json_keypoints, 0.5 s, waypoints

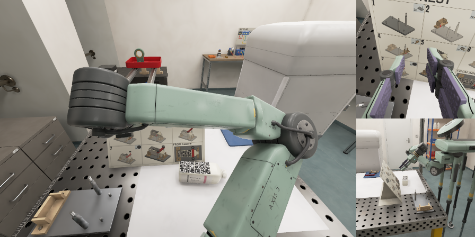R 581 147 258, 72 18 -67, 24 -97 0, 35. Base. Head 0 34. Camera 245 0 504, 83 0 -56, 0 -100 0
{"arm": {"points": [494.3, 125.1, 337.9, 574.0, 174.0, 257.7, 587.5, 120.4, 257.5]}, "base": [0.0, 0.0, 0.000], "head": [-0.001, 0.600]}

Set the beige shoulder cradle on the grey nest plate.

{"arm": {"points": [546.9, -47.5, 365.6, 632.4, -16.1, 282.7, 635.1, -71.3, 282.9]}}
